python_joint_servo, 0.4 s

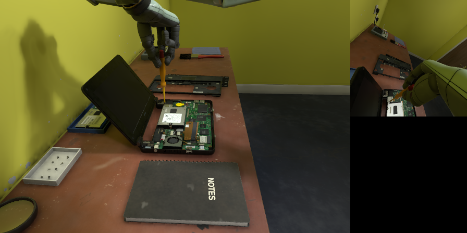R joints -74 32 65 -42 -106 94, 370 511 165, 6 -7 -100, 87 -49 8, 4, tips 20 44 148, 31 66 150, 8 69 150, -14 52 67. Torso joints 736. Camera -289 379 359, 86 13 -49, 13 -99 -4
arm.servo_j([-1.297, 0.561, 1.141, -0.733, -1.851, 1.645])
arm.gripper.move(0.004)
arm.move_thumb(0.020, 0.044, 0.148)
arm.move_index(0.031, 0.066, 0.150)
arm.move_middle(0.008, 0.069, 0.150)
arm.move_ring(-0.014, 0.052, 0.067)
torso.move(0.736)

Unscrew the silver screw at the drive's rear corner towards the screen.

arm.servo_j([-1.300, 0.560, 1.140, -0.732, -1.851, 1.648])
arm.gripper.move(0.000)
arm.move_thumb(0.021, 0.056, 0.145)
arm.move_index(0.029, 0.059, 0.147)
arm.move_middle(0.008, 0.061, 0.147)
arm.move_ring(-0.014, 0.051, 0.068)
